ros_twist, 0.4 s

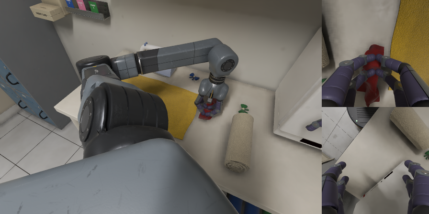R 608 105 198, 0 0 -100, 0 100 0, 151, tips 22 -87 176, 22 87 176, -22 87 176, -22 -87 176. L 433 472 19, 0 0 -100, -73 68 0, 0, tips 22 8 175, 22 -9 175, -22 -8 175, -22 9 175. Head 71 49. Camera 75 74 602, 21 62 -75, 95 -32 0

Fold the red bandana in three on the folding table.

right_twist: {linear: {x: 0.000, y: 0.000, z: 0.000}, angular: {x: 0.00, y: 0.00, z: 0.00}}
right_gripper: {position: 0.151}
right_thumb: {thumb_x: 0.000, thumb_y: 0.000, thumb_z: 0.000}
right_index: {index_x: 0.000, index_y: 0.000, index_z: 0.000}
right_middle: {middle_x: 0.000, middle_y: 0.000, middle_z: 0.000}
right_ring: {ring_x: 0.000, ring_y: 0.000, ring_z: 0.000}
left_twist: {linear: {x: 0.027, y: 0.027, z: 0.111}, angular: {x: 0.00, y: 0.00, z: 0.00}}
left_gripper: {position: 0.004}
left_thumb: {thumb_x: 0.000, thumb_y: 0.009, thumb_z: 0.000}
left_index: {index_x: 0.000, index_y: -0.006, index_z: 0.003}
left_middle: {middle_x: 0.000, middle_y: -0.008, middle_z: 0.003}
left_ring: {ring_x: 0.000, ring_y: 0.005, ring_z: 0.003}
head: {pan: 0.00, tilt: 0.00}
